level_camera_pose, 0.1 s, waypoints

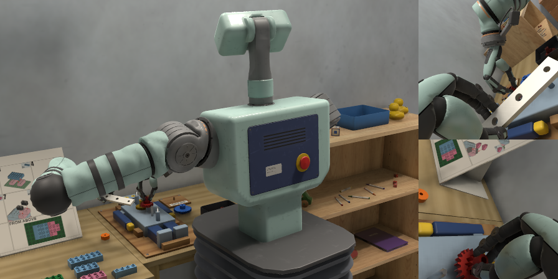R -216 654 1665, -8 100 2, -94 -8 33, 5, tips 12 30 104, 21 47 106, 5 49 105. L -320 592 1523, 20 91 37, -44 42 -79, 17, tips 13 -25 104, 20 -54 105, 6 -54 105. Base. Camera 754, 0 27 96, 100 2 0
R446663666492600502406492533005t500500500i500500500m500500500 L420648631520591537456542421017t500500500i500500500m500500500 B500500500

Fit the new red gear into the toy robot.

R446666666492600502406492533000t502511496i498492497m500496498 L420648631520591537456542421002t501482494i499508498m499509496
